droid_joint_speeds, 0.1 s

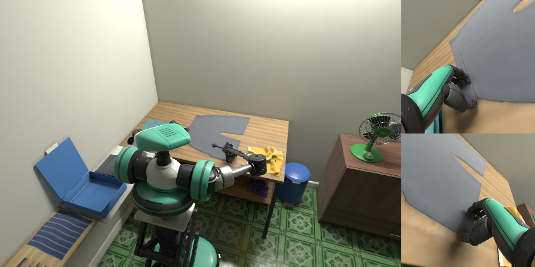R joints 96 55 -110 100 45 -52 76, 575 -241 15, 1 0 -100, 99 -15 1, 45, tips 15 17 124, 21 76 125, 4 77 125, -12 78 122, -28 80 109. L joints 87 23 -97 49 70 -41 32, 723 168 16, 1 0 -100, -100 9 -1, 45, tips 15 -17 124, 21 -76 125, 4 -77 125, -12 -77 122, -27 -79 109. Torso joints 232. Base. Camera -688 -430 1238, 75 24 -61, 28 -96 -3

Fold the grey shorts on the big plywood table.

[0.01, -0.01, 0.01, 0.01, 0.01, -0.02, 0.00, 0.53, 0.000, 0.000, 0.000, 0.000, 0.000, 0.000, 0.000, 0.000, 0.000, 0.000, 0.000, 0.000, 0.000, 0.000, 0.000, 0.02, 0.04, 0.00, 0.07, -0.02, -0.02, 0.04, 0.52, 0.000, 0.000, 0.000, 0.000, 0.000, 0.000, 0.000, 0.000, 0.000, 0.000, 0.000, 0.000, 0.000, 0.000, 0.000, 0.000, 0.000, 0.000, 0.00]
